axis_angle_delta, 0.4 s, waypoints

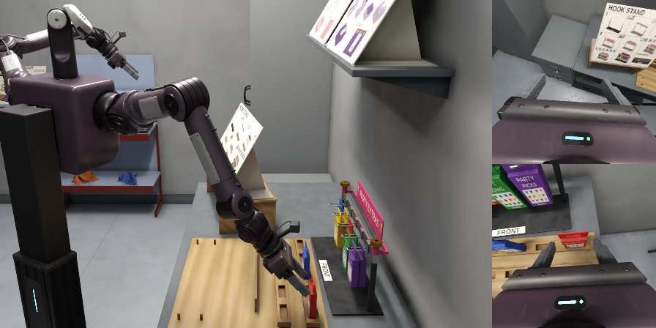R 81 -787 114, 31 -56 -76, -88 -48 0, 74. L 586 221 510, 48 -50 -72, -72 -69 0, 110. Base. Camera -929 -1208 827, 81 48 -33, 51 -86 0

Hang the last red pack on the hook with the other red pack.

right position: 0.9 -1.7 -2.4; rotation: -0.21 0.02 0.98 0.5
left position: 0.0 -0.1 0.1; rotation: 0.97 0.25 -0.07 0.1
base: 0.0 0.0 0.0
